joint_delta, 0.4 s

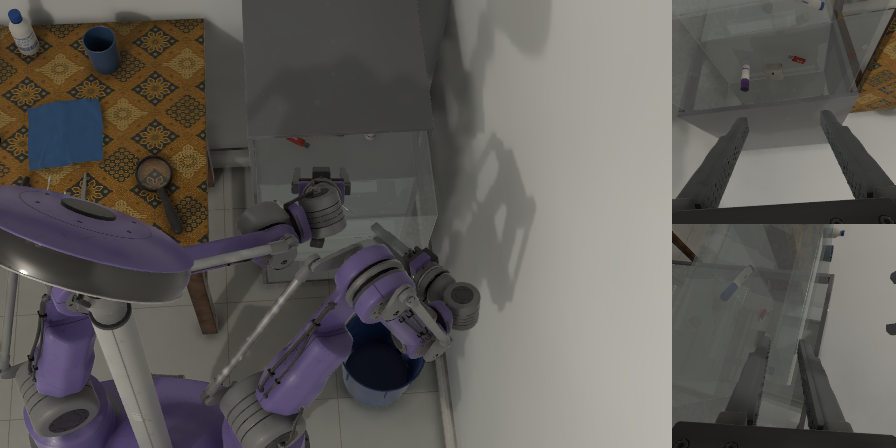R joints 52 36 157 78 97 -7, 351 -350 186, 66 68 -30, 22 21 95, 28. L joints -56 17 109 -48 68 73, 410 -222 313, 68 8 -73, -12 99 0, 75. Torso joints 264. Camera -385 -280 1875, 41 1 -91, 10 -99 4

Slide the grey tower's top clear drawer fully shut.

R400514417497400515486 L480441510495517515500
